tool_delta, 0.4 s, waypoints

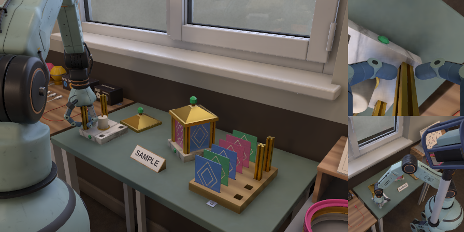R -323 512 1075, 0 100 2, -77 -1 64, 26, tips 0 -21 132, 18 11 132, -18 10 132. Base. Camera 547, 0 41 91, 100 1 0

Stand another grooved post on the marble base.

R500500486501501499503t500498501i501501501m499500501 B501500500
